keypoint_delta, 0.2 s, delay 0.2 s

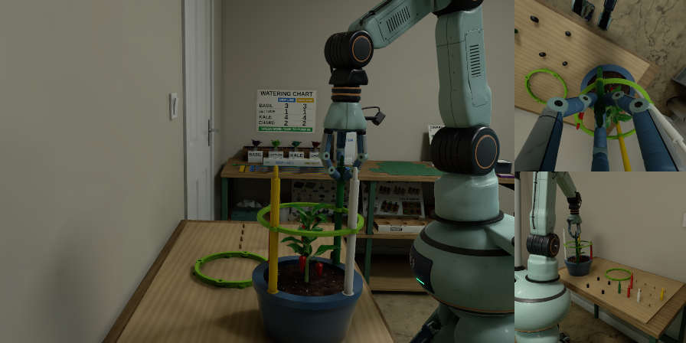R 181 172 903, 0 100 -1, -10 -1 -100, 9, tips 0 -13 145, 10 6 145, -11 6 145. Base. Camera 1257, 0 19 98, 100 -2 0

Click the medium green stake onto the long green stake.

R500498500501501505500501495t500496501i503502501m496502501 B500500500
